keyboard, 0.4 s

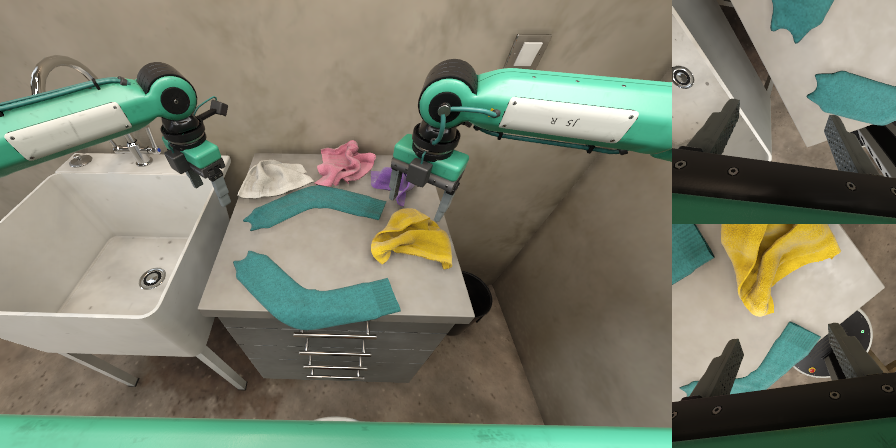R 154 384 392, 0 100 0, 80 0 -60, 85. L -268 410 456, 0 100 0, 80 0 -60, 85. Base. Camera 1457, 0 75 66, 100 0 0

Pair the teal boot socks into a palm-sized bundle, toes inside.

R> a14 f37 s18 e16 x8 L> d17 f32 s13 e16 x8
